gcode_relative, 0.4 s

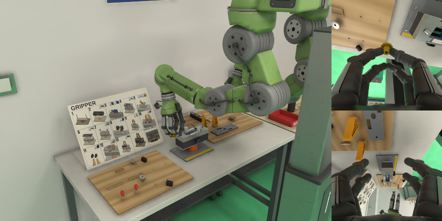R 416 -205 190, 6 45 -89, -99 13 0, 71, tips 18 -44 146, 18 44 146, -18 44 146, -18 -43 146. L 406 173 171, -25 -1 -97, 7 -100 -1, 7, tips 18 11 146, 18 -13 146, -18 -5 145, -18 5 145. Base. Camera -383 977 762, 67 -63 -40, -69 -72 -2

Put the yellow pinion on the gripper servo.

T1 G91 G1 X0.2 Y-0.3 Z-0.1 A0.0 B0.0 C0.0 S72.1
T2 G91 G1 X16.4 Y-108.1 Z-3.0 A0.0 B0.1 C-8.0 S0.0
